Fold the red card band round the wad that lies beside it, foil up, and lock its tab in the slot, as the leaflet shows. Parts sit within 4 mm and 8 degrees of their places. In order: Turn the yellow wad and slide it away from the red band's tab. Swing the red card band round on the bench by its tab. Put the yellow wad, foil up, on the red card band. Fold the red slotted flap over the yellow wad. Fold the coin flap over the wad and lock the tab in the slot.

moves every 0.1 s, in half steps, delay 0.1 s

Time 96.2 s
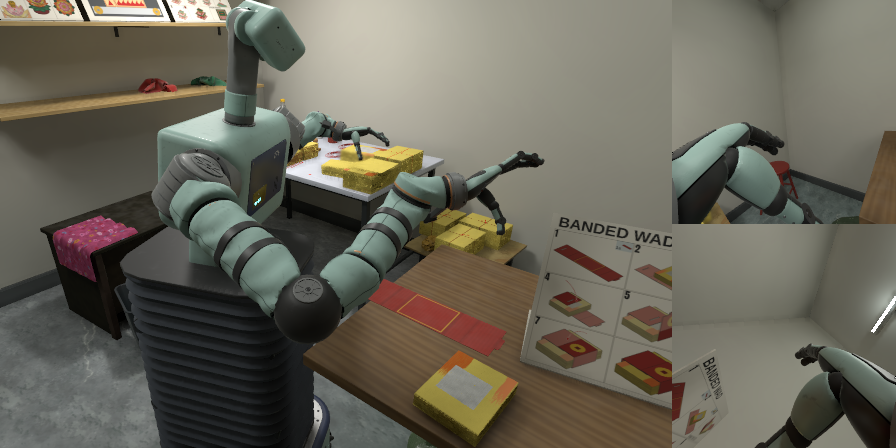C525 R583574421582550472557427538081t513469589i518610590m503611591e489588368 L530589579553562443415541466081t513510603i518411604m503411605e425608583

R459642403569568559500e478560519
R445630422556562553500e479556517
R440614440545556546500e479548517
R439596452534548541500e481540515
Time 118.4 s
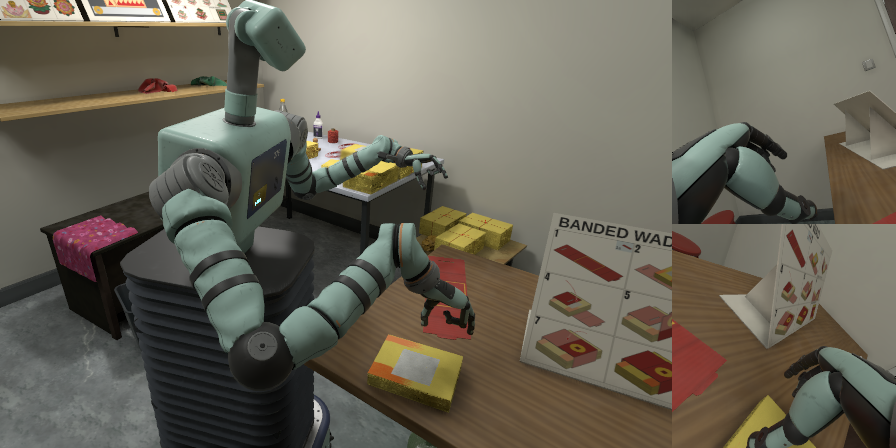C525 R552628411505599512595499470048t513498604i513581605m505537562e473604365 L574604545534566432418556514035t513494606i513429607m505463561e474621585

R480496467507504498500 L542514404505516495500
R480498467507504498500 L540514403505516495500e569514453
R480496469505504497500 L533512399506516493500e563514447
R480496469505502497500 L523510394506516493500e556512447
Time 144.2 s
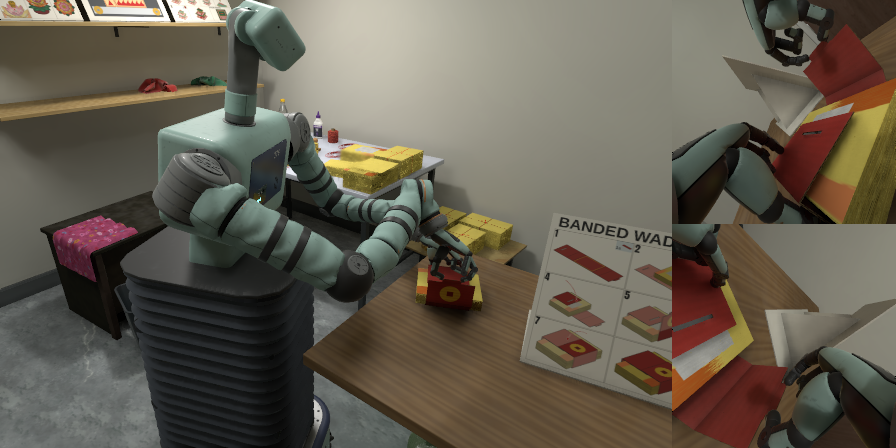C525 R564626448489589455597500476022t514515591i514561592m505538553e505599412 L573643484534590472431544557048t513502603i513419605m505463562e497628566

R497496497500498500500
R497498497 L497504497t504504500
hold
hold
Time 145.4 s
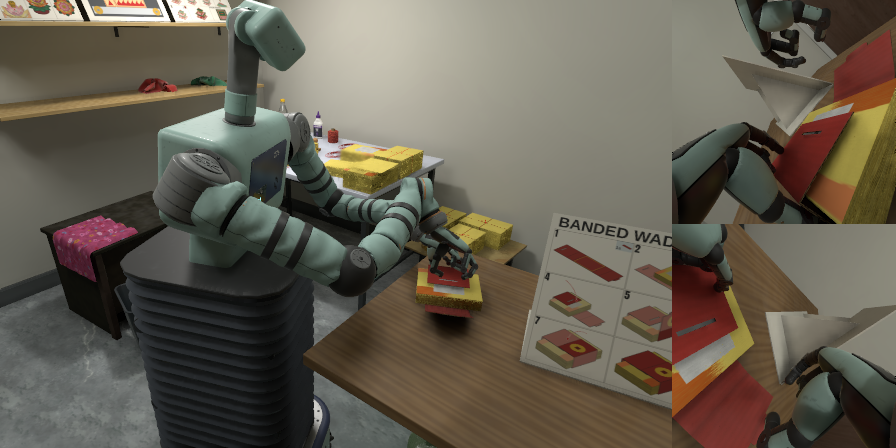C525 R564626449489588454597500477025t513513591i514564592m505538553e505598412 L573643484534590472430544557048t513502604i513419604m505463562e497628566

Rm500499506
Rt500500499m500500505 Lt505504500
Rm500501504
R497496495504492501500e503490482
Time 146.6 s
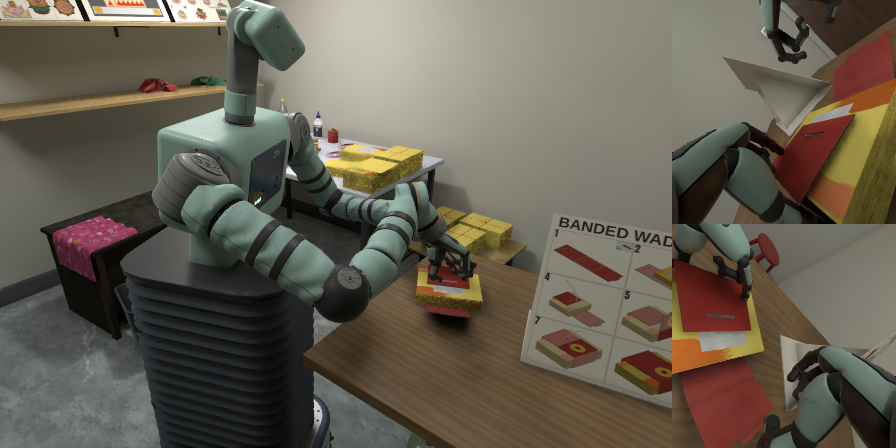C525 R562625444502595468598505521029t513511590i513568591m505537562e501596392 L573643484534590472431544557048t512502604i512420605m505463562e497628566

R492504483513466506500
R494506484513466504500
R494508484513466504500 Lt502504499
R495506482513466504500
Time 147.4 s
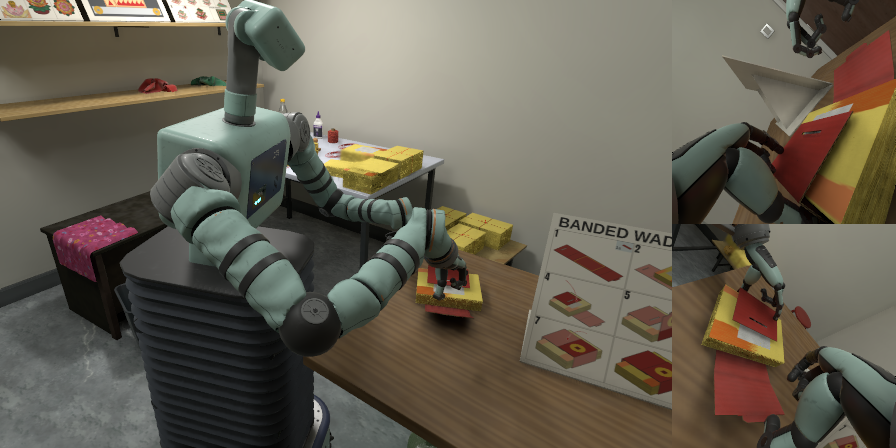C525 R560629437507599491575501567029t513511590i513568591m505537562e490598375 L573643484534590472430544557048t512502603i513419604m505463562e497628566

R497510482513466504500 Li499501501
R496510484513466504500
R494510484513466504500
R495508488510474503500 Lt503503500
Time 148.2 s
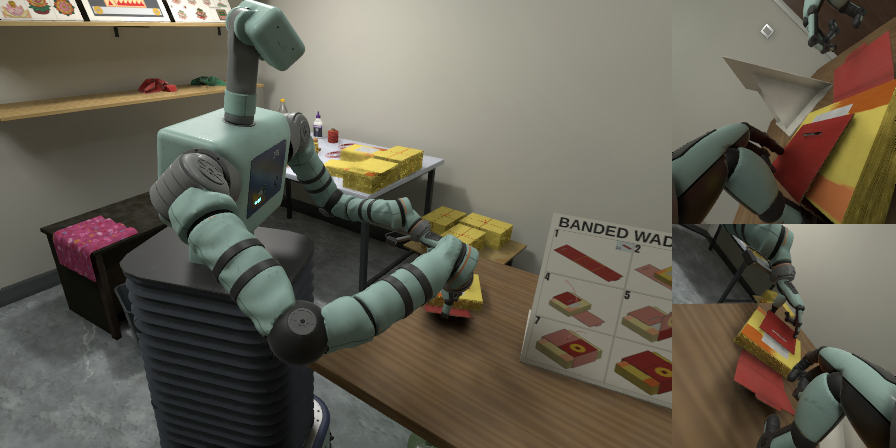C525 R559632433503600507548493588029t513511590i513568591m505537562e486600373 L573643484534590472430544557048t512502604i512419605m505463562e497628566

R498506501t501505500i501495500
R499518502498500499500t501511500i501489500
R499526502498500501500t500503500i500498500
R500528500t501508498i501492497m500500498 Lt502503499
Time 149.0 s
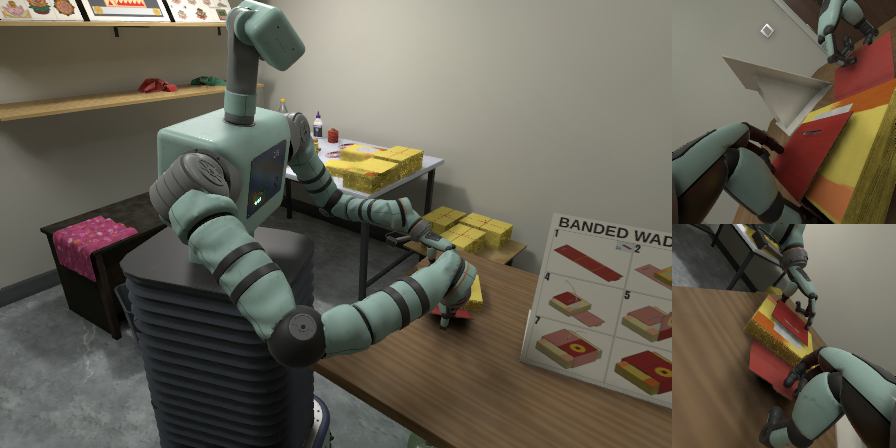C525 R559642433503600505548495588016t513518590i514558591m505537562e485604375 L573643484534590472430544557048t512502603i513419604m505463562e497628566

R499524504498500501500t501504499i501495499
R499520502495500503500t501511496i502488495m500500497 Lt502502500
R499518502495500503500t500501500i500499500m499500500
R500518500496500501500t500501500i500501500m500500499 Lt503502500
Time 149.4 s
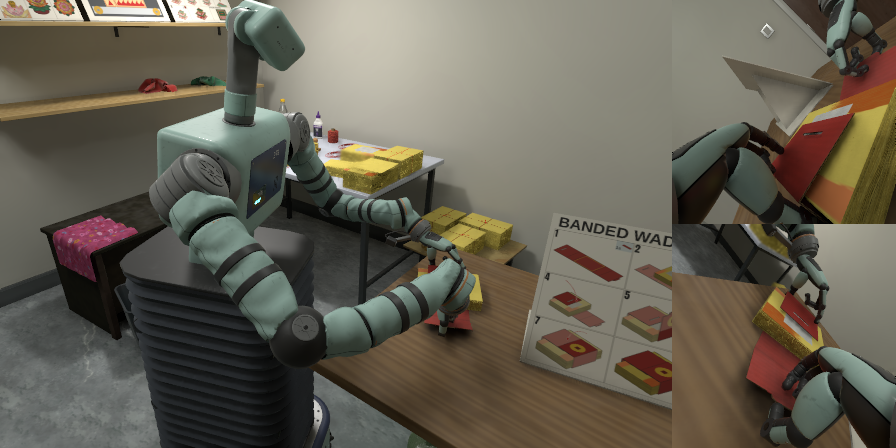C525 R559648434501600502547498588007t514524589i515551589m505537561e486606377 L573643484534590472430544557048t512502603i513419605m505463562e497628566

R499514502493500502500t500501500i500502501m500500498 Li499501500
R500506506491500504500t500501499i499502501 Lt503501501
R501498511488500505500t500503499i499500501m500500497
R503496513485500508500t500501500i499501502
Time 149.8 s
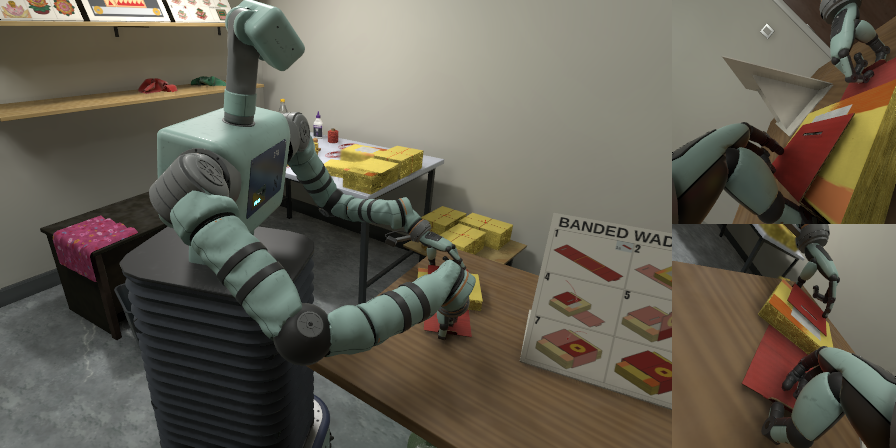C525 R559650434499600497547504588009t514523590i515552589m505537559e487606379 L573643484534590472430544557047t512502604i512420605m505463562e497628566

R503496513488500507500
R502496515i499502502 Lt503502500
R503498513507500498500m500500501 Li501500500
R501502513519500491500t501502498m500500502
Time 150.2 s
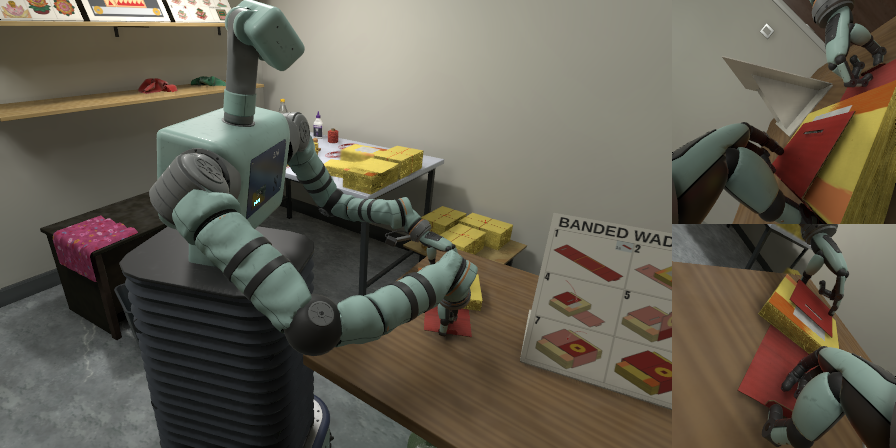C525 R560650436495599491547510588010t513521592i515551590m505537558e491603381 L573643484534590472430544557048t511502604i512420605m505463562e497628566

R499502510520500489500
Rm500500502 Lt504501500
R500500506t502501498i500504500m500500502
R500500506502502499500
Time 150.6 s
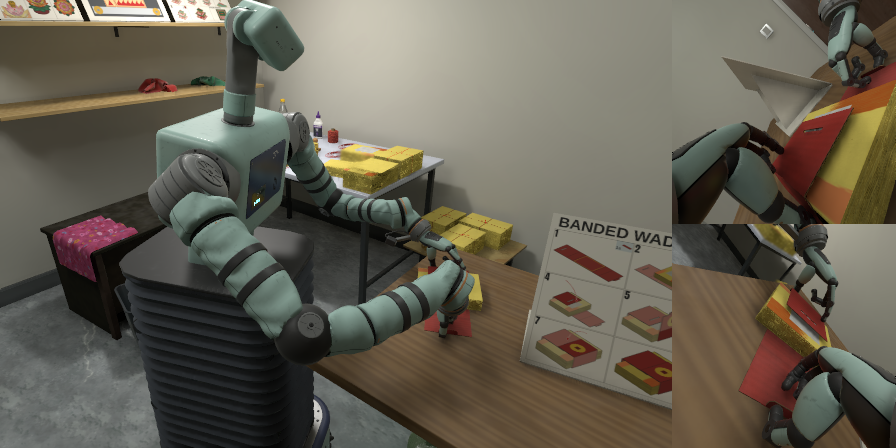C525 R560650437501600501547499588011t513521592i515553591m505537560e487606380 L573643484534590473431544557048t509502604i513419605m505463562e497628566

Rt502502498m500500502
Ri499502501
Rt502503498
R500498506497500503500t503503498
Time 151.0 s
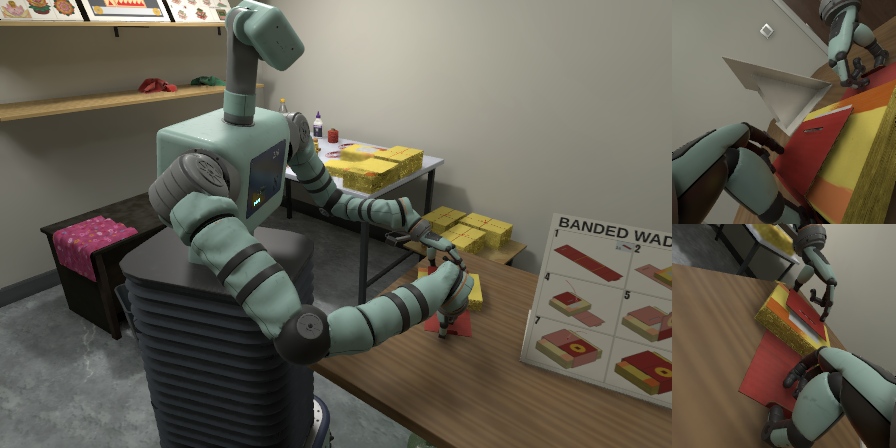C525 R560651437501600501548498588014t513520591i514556591m505536562e487607380 L573643484534590473430544557048t509502604i513419605m505463562e497628566

R501496504488498507500t503504497 Lt505500500
R501494502483498510500
R501494502485500508500 Li499500500
R502496507490500506500t502505497i499502502
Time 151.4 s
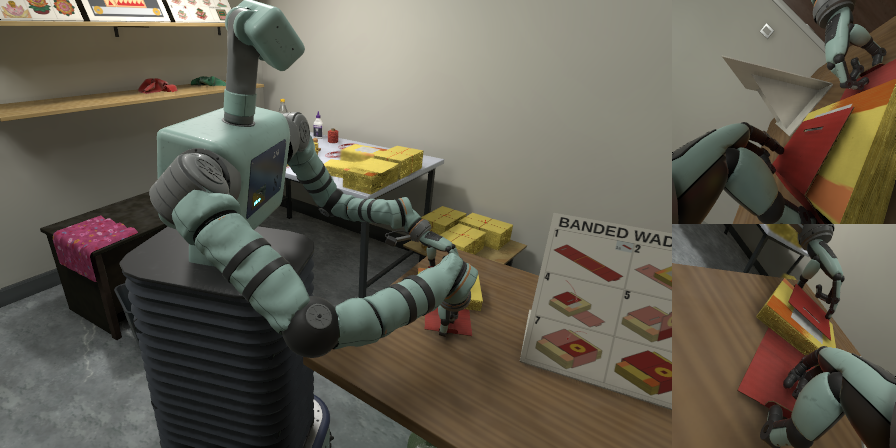C525 R560650437496600493546508588014t514520591i514556590m505536562e490604381 L573643484534590473430544557048t510502603i513419605m505463562e497628566

R501500511t502505496
R501502513505500497500t502506496
R501504513517502492500 Lt505500501
R501504513522502489500i499503503 Lt506499501
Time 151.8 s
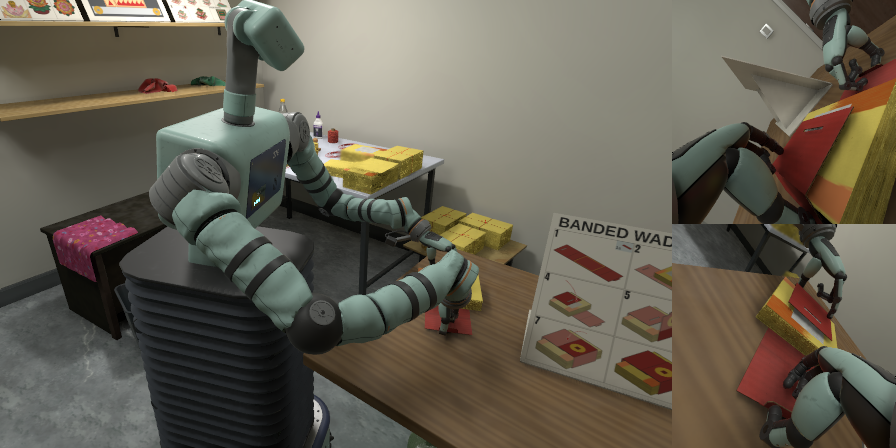C525 R561650437497600494546507588014t514520592i515556591m505536562e491603382 L573643484534590473431544557048t508502603i512419605m505463562e497628566

R499502510512500493500t503507495 Li501500500
R500498508t503508495 Lt508498501
Ri499503502 Lt508497501
Lt509497501
R500498506t503508495i499504503
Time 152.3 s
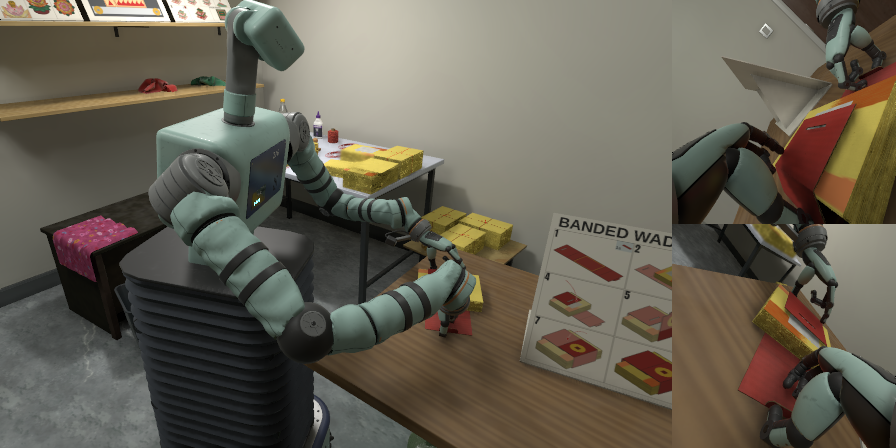C525 R561651438501600501546498589014t514520591i514556591m505536562e488607381 L573643484534590473431544557049t507503603i513419605m505463562e497628566

R499498502t503509494 Lt510496502
R498498499
R499498496498500501500 Lt510495502
R500500494495500503500t503508495
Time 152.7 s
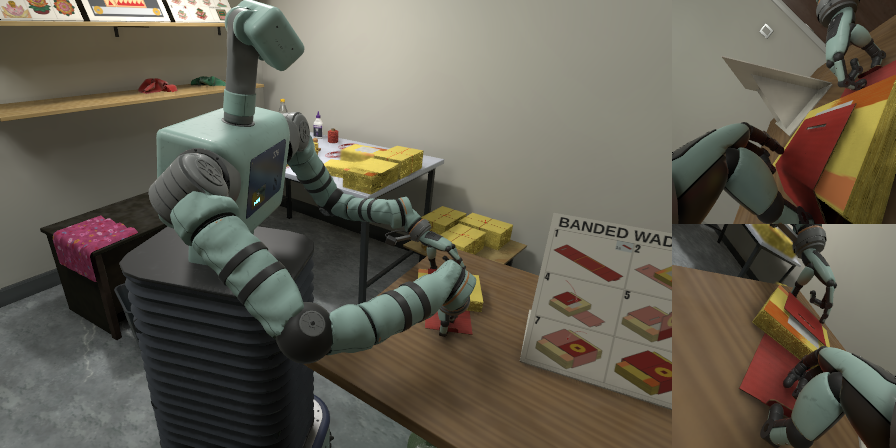C525 R561650437501600502546498589013t514521590i514558592m505537562e488606381 L573643484534590473431544557048t508502604i513419605m505463562e497628566

R498500491493500504500 Lt510496501
R498502491490502506500i499501502
Ri499500502
R500504494i499499502
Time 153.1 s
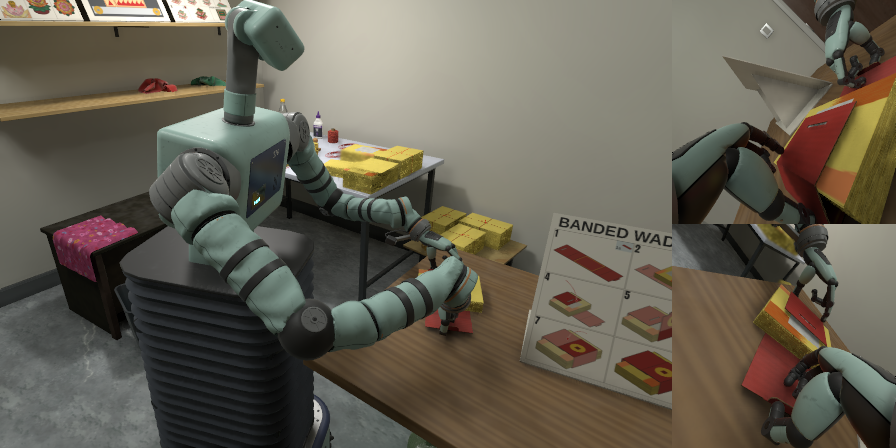C525 R560649437499600498546502589012t514523589i514559591m505537562e489605381 L573643484534590473431544557046t510500604i513419605m505463562e497628566

Rt502506497
Ri499498503 Lt508498500
hold
Lt508499500
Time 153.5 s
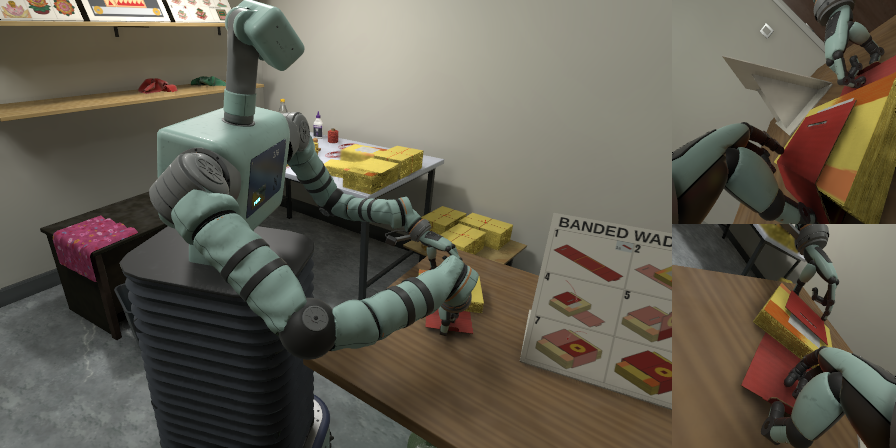C525 R560649436499600497546503589012t514523590i514559591m505537562e489605380 L573643484534590473431544557046t510500604i513419605m505463562e497628566

Rt502506497i499498502
hold
Ri499497502 Lt507499500
hold
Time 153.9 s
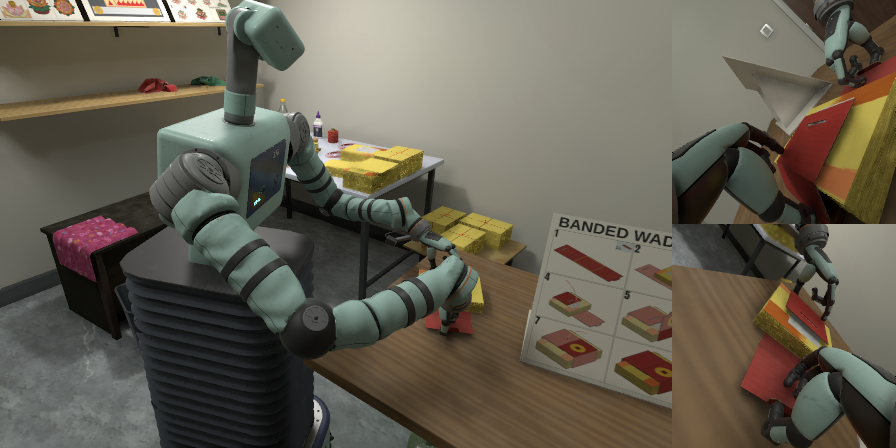C525 R561649436499600497546503589012t514522590i514558592m505537562e489605380 L573643484534590473431544557046t511500604i513419605m505463562e497628566

Rt502506497
Ri500497502
Lt507498501
hold
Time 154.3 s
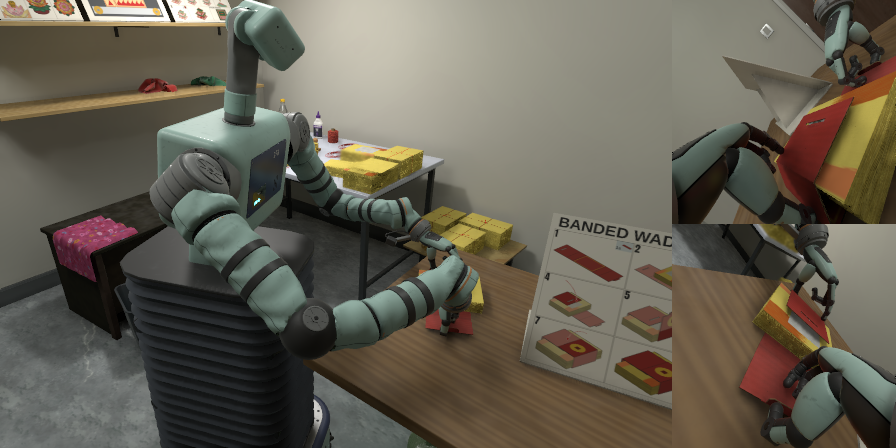C525 R561649436499600497546503589013t514522591i514558592m505537562e489605380 L573643484534590473431544557046t511500604i513419605m505463562e497628566

Lt506498501
hold
Ri500497501
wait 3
Rt502507496
hold
hold
R498502499488500507500 Lt505499500
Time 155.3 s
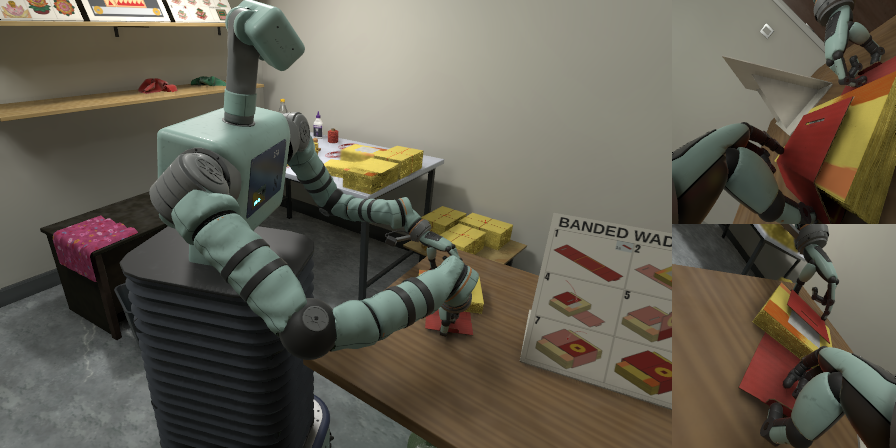C525 R561649436499600497546503589013t515522591i514557592m505537562e489605380 L573643484534590473431544557045t511499604i513419605m505463562e497628566

R498500499478500512500t501507495
R498500499483502508500i500498501
hold
hold
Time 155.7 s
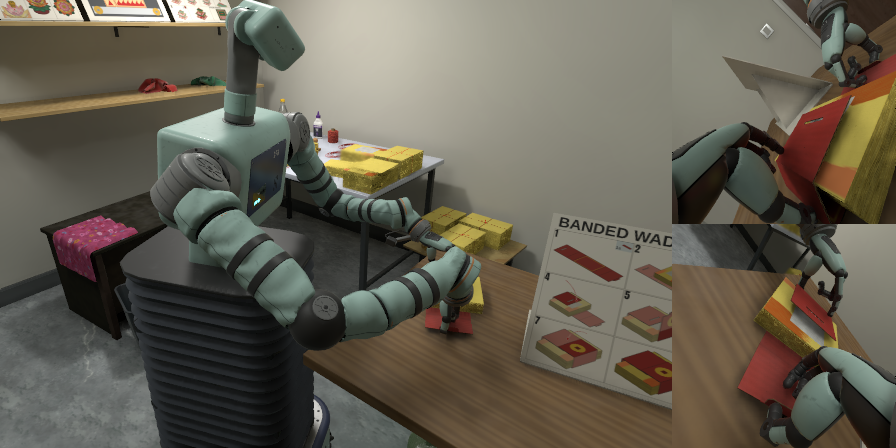C525 R560649436494599488546514588012t515521591i514556591m505537562e492601382 L573643484534590472431544557045t511499604i513419605m505463562e497628566

R499498498500500500500 L499498498500500500500
hold
Ri499500502
Ri499500503
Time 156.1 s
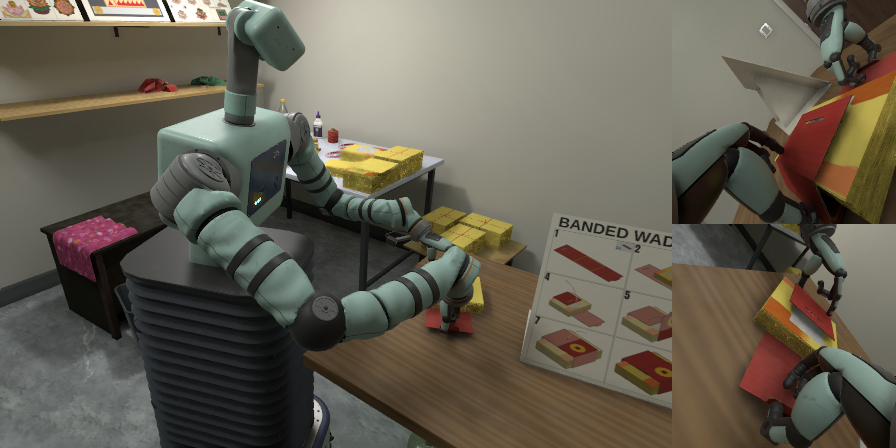C525 R561649436494599488546513588011t515522590i515555591m505537562e492601382 L573643484534590473430543557045t512499604i513419605m505463562e497628566

Ri499501503
Rt500506496 Lt503498501
hold
Ri499502503
hold
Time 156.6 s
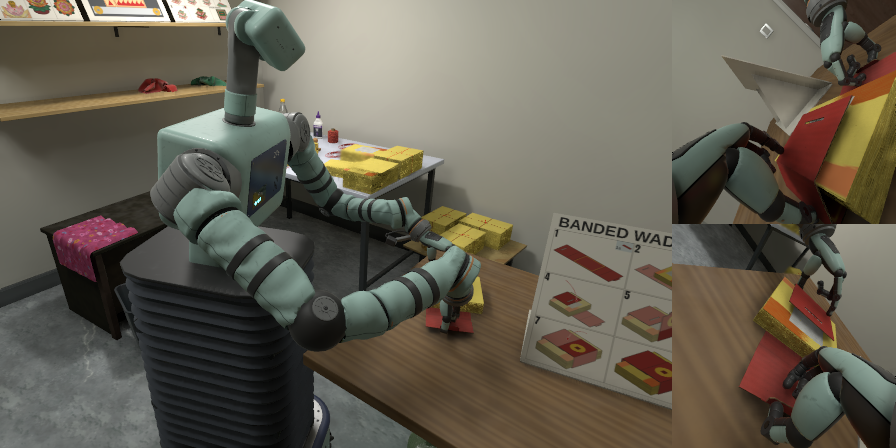C525 R561649436494599488546513588011t515523590i514556591m505537562e492601382 L573643484534590473431544557045t512499604i513419605m505463562e497628566

Lt503499500
Lt502499500
Ri499503503
Rt499505495
hold
Rt499505496 Lt502500500
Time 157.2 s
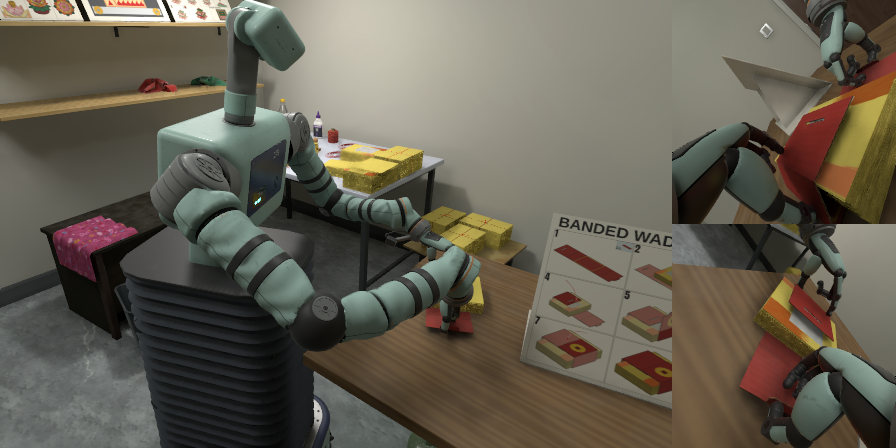C525 R561649436494599488546513588011t515523590i514556591m505537562e492601382 L573643484534590473431544557045t512499604i513419605m505463562e497628566

Ri499503503
Ri499504503
Rt499504496 Lt501500500
Ri499504504
hold
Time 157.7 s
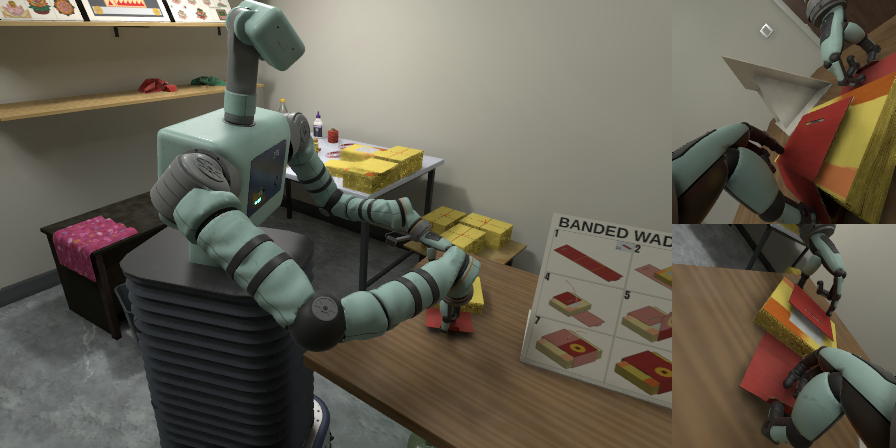C525 R561649435494599488546513588011t515523590i514556591m505537562e492601382 L573643484534590473431544557045t511499604i513419605m505463562e497628566

L500498500
Rt499503496
R498502501502500501500t498498497i498510504
R496504499507500498500t498495498i497514503 L500500500500500500500
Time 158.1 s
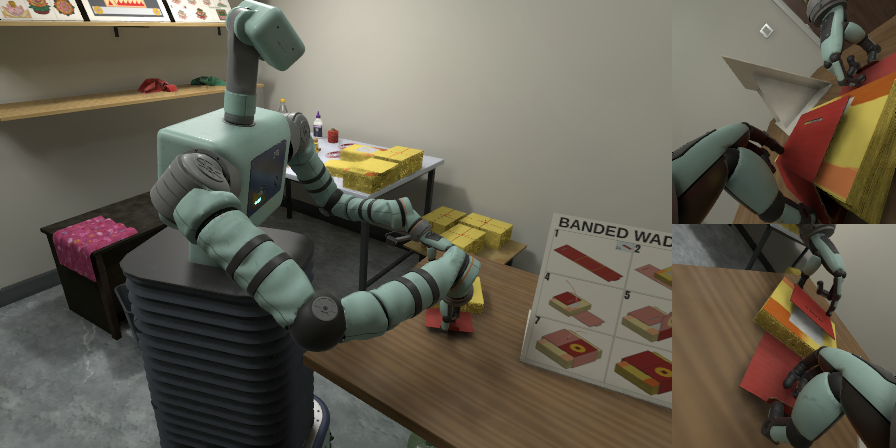C525 R561648436495599489546513588011t515523590i514556591m505537562e492601382 L573643484534590473431544557046t511500604i513419605m505463562e497628566

R495504495510498494500t498494499i497515503 Lt501499500
R498500493512498493500t500495501
R495500495512500495500t500497502i499503499 L498500499500502500500
R497500497t501498502i500501499
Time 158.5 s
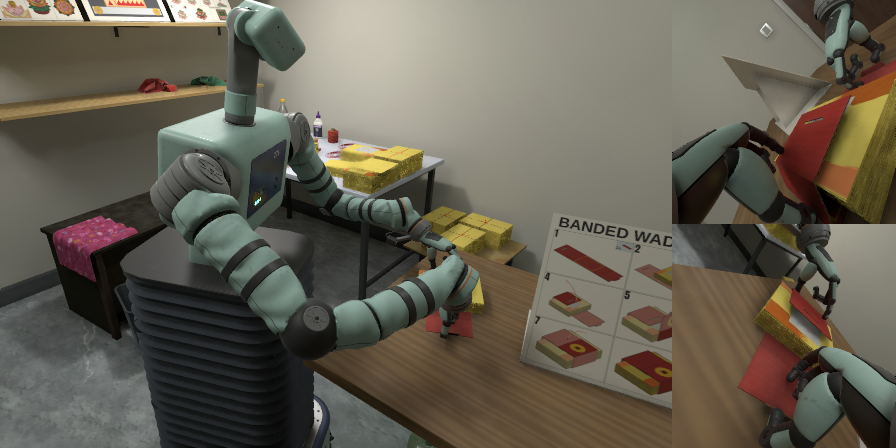C525 R560649435498600497546503589024t513517589i512570594m505537562e489604380 L573643484534590473431543557045t511499604i513419605m505463562e497628566

R499500498i500498498 L501500498
Ri500497498 L500500500500500500500
R498500499498500501500i500496499 L500500500
Ri501495500 Lt500499500
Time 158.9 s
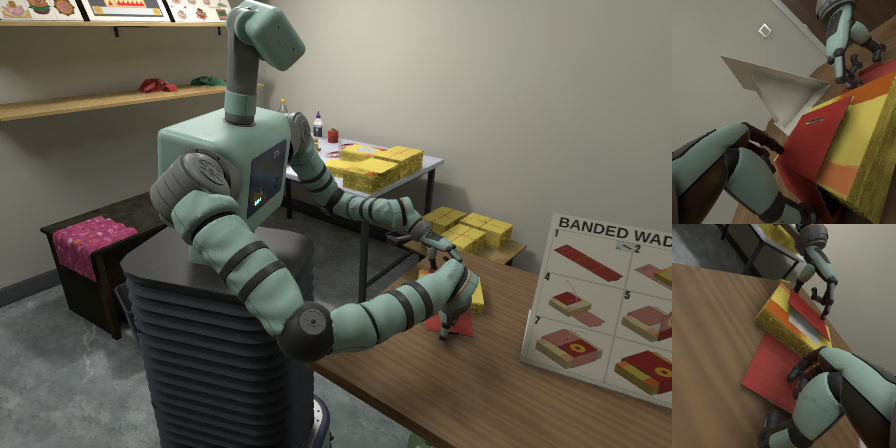C525 R560650435499600498546502589025t514515591i513568592m505537562e488605379 L573643484533590472431543558045t512499604i513419605m505463562e498627566

R498500499498500501500
R498500499498500501500i501496500
R498500499498500501500 Lt500498501
Li499500500
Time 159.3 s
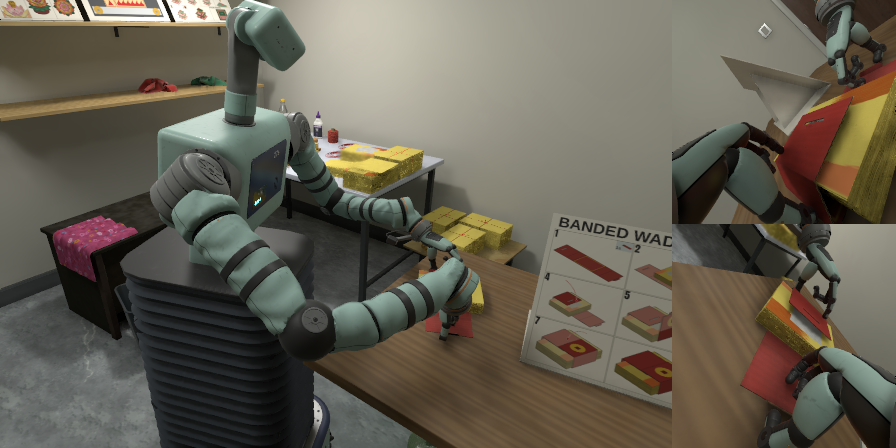C525 R560650435498600496546504589022t514515591i514563592m505537562e489604380 L573643484533590472431543558045t512499604i513419605m505463562e498627566

Ri500499500
hold
hold
R499498498498500499500t500504500i500495500 Lt500499500
R501498498496500501500t500505500
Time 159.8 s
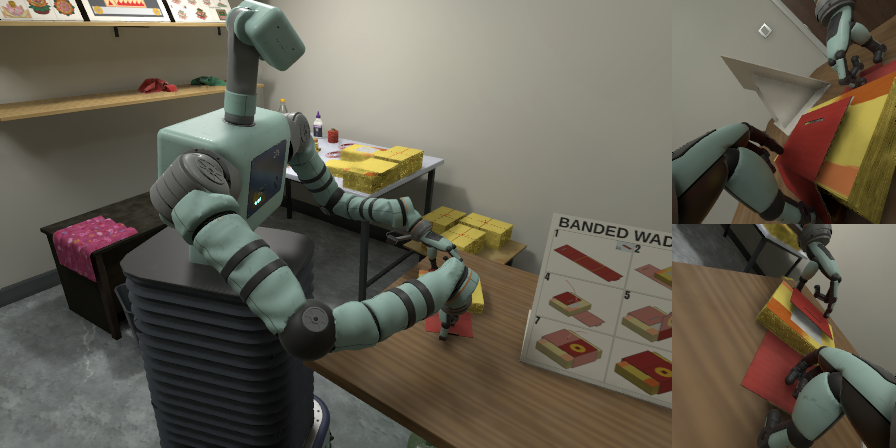C525 R560650435497600496546505589022t514515591i514562591m505537562e489604380 L573643484533590472431543558045t511499604i512419605m505463562e498627566

R501496502496498501500i500495500
R500496506496498501500t500503500
R500496508 Lt499500500i501501500
R502496509t500501499i500497499
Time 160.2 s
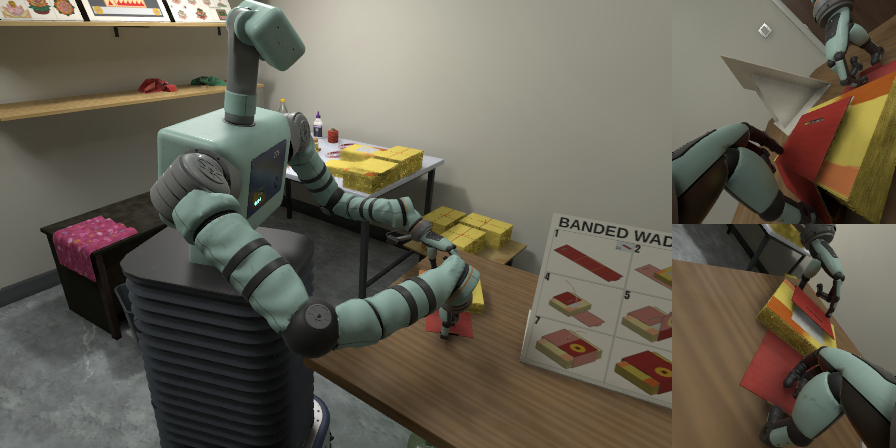C525 R560650435497600493545508589014t514520591i514557591m505537562e490603381 L573643484533590473431543558045t511499604i512419605m505463562e498627566

R502496509t501508497i502491496m500500498
R500496508t501513495i502487494m500500497
R499498510502500499500t500501500i499503501m500500501
R499498510t500496502m500500502
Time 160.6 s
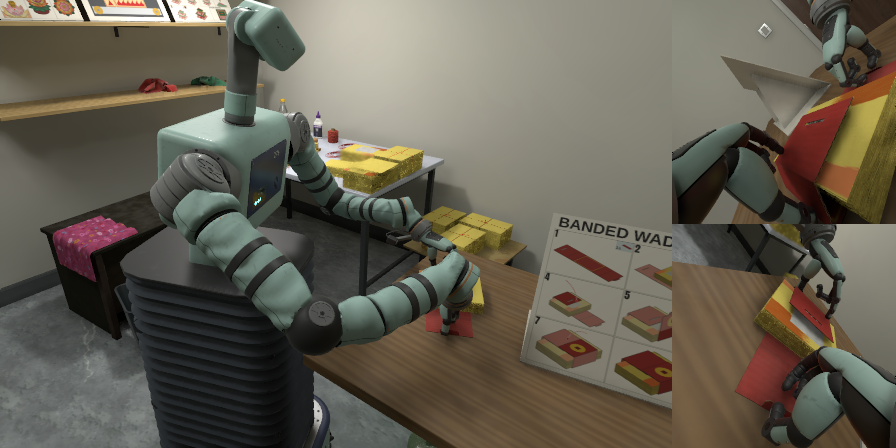C525 R561650436497600493545508589004t514526589i516549588m505537560e491603382 L573643484533590473431543558045t511499604i513420605m505463562e498627566

R500498508504500499500t500493503
R500500506505500497500t501494502
Rt501496502i500501501
Lt500501499
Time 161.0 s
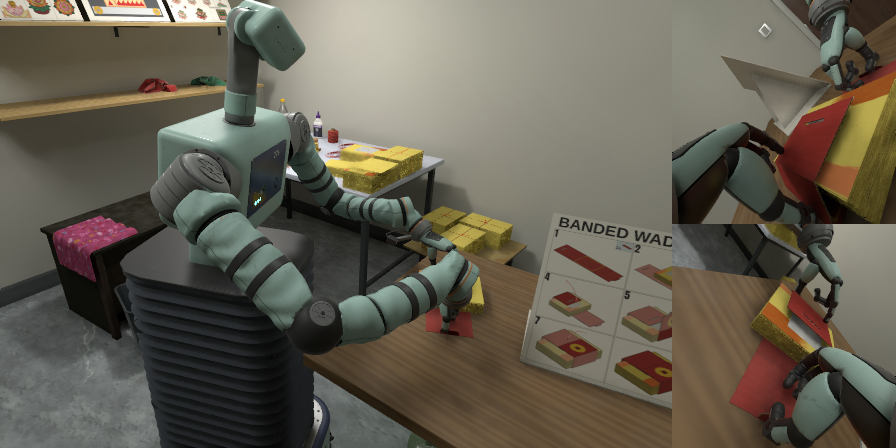C525 R561649439498600495545505589011t513523590i514556591m505536562e491604382 L573643484533590472431543558045t511499604i513419605m505463562e498627566

Lt499501499
Rt502497502
Lt499501500
Li499500500
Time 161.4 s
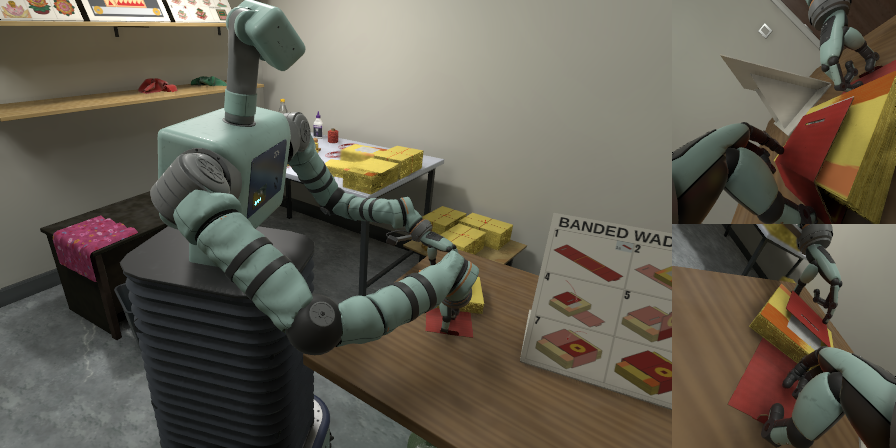C525 R561649439498600495545505589012t514522590i514557592m505536562e491604383 L573643484533590472431543558045t511499603i513419605m505463562e498627566

R496502499509502496500t502498501
R498504499517502490500
R499506498520500489500 Lt500501500
R497506497517500490500
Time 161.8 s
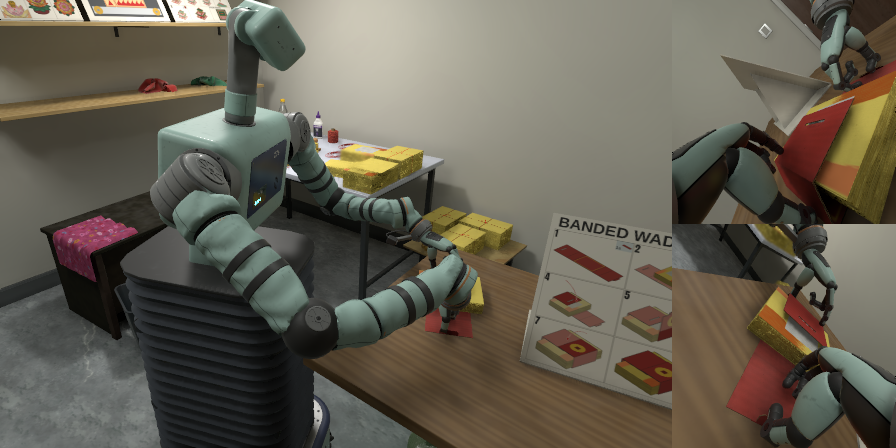C525 R562649440501600502546498589012t515522591i514557592m505536562e489606382 L573643484533590472431543558045t511499604i512419604m505463562e498627566

R497502497512500493500
Rt500498501 Li501500500
hold
hold
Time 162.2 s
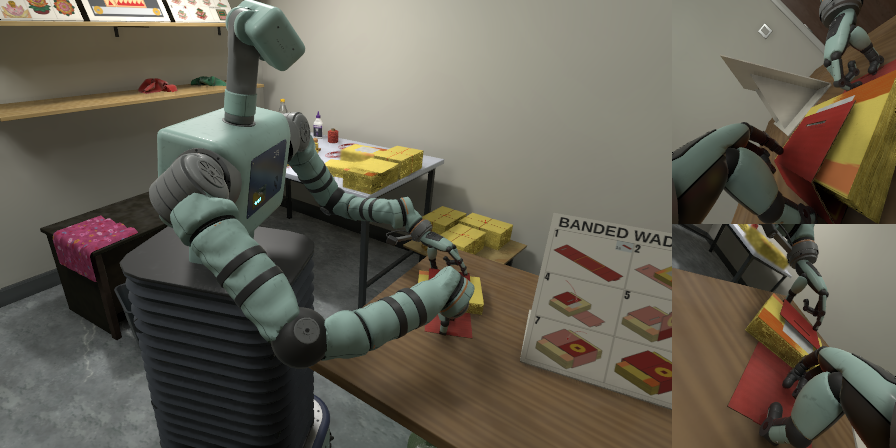C525 R562650440506599510545488588012t515522590i514557592m505536562e486609381 L573643484533590472431543558046t511499604i512419604m505463562e498627566

R498486499t499493501i499505500
R498470499502504501500t498487501i498510499 Lt500500501
R499466502505514504500t498485503i499515503
R501472504507526506500t498485508i499517510
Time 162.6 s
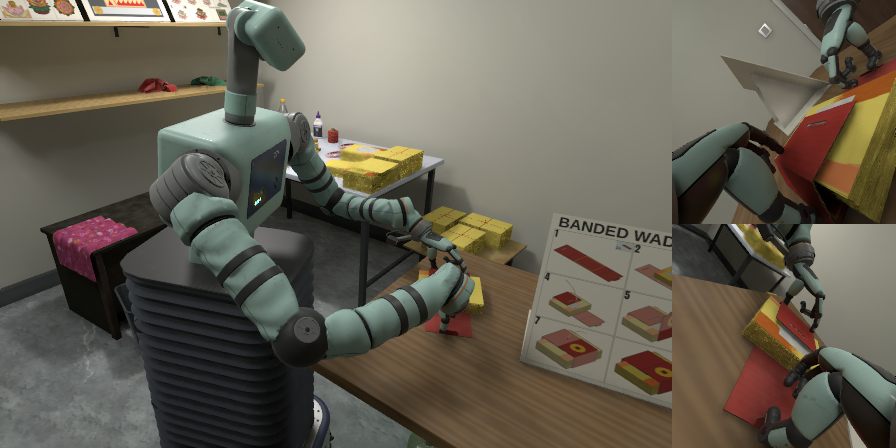C525 R562647440506599511546488588021t514515592i514561592m505536562e486608380 L573643484533590472431543558046t511500604i513419604m505463562e498627566

R500478506507532506500t499487511i500515512
R500484506509534507500t500493509 Lt500501499
R502488507509534507500
R502488507509534507500t500500501 Lt500502499
